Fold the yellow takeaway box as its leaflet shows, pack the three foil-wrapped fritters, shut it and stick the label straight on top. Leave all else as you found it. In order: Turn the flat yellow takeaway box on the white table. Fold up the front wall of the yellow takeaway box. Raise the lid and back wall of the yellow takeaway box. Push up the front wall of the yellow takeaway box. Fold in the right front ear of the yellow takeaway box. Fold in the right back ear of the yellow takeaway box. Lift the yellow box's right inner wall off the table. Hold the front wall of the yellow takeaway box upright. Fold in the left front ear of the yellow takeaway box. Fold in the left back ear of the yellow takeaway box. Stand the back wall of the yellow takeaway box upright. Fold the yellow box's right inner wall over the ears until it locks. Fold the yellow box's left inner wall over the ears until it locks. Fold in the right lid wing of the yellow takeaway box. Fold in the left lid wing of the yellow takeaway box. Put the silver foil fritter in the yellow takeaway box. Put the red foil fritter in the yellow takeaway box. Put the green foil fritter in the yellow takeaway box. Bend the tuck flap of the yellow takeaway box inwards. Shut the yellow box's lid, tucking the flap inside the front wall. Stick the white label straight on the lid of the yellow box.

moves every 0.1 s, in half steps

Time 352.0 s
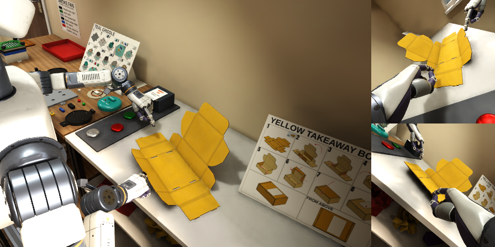C536 R472683403518594529550466579000t532578595i529610621m505540564r490538559l478538554e467665290 L468675496520597486420524555000t533422595i529390621m505460564r490462559l478463556e363634496

L564516397500508500500l500499499e548526496
R500500500 L564516399500508500500
L562516397500510500500
L558522406500508500500
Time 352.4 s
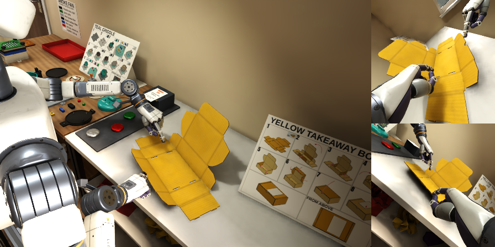C536 R472683403518594529550466579000t532578595i529610621m505540564r490538559l478538554e467666290 L480678475519597485423524560000t533422595i529390621m505460564r490462559l478462555e374640494

L558530418
L553542433500502500500
L548550445
L536548465
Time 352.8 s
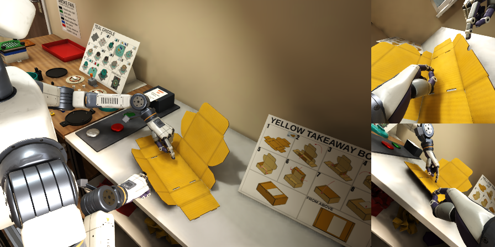C536 R472683403518594529550466579000t532578595i529610621m505540564r490538559l478538554e467666290 L491686460518597485425524562000t533422595i529390621m505460564r490462559l478462555e385647489

L518538483
L502526498
L498524502
L498520502
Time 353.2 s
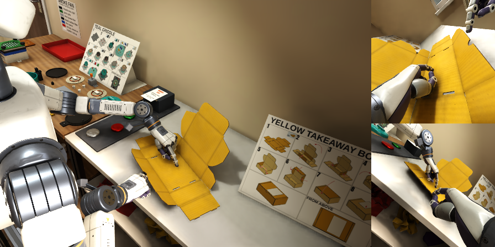C536 R472683403518594529550466579000t532578595i529610621m505540564r490538559l478538554e467666290 L494692458519597485425524561000t533422595i529388621m505460564r490462559l478462555e387649487

hold
Li499504502
hold
Li499506502
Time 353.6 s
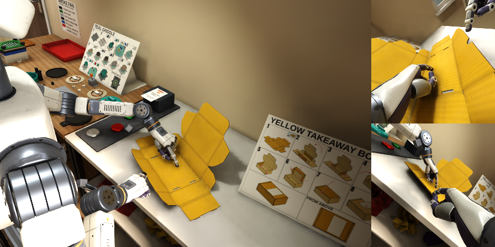C536 R472683403518594529550466579000t532578595i529610621m505540564r490538559l478538554e467666290 L494692458520597484425526561000t533422595i529386620m505460564r490462559l478462555e387650486

R500512500507502495500 Li499506502
R498532502517504489500 Li499507503
R494548501521504486500e455488462
R492552500524504485500e450490467 Li499508503
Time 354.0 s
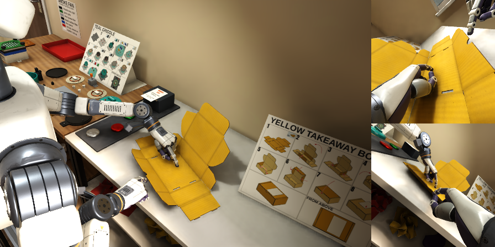C536 R471688403525590536550456575000t532578595i529610621m505540564r490538559l478538554e462664285 L494692458520597483425526561000t533422595i529387620m505460564r490462559l478462555e387650486

R496540501521502488500e459494479 Li499509503
R505522505512502492500e479500492 Li499509503
R514506509507500495500 Li499510503
R516504512505500497500 Li500510504
